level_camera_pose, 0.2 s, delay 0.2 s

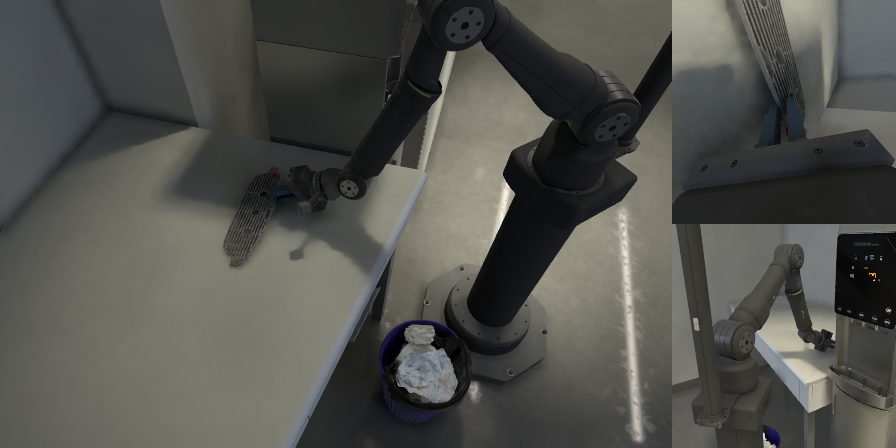R -148 856 742, -85 49 21, -47 -87 12, 11. Camera 879, 0 79 61, 100 0 0
R463714435415549521453413512011

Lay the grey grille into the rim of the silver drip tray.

R463714435415549521453413512007
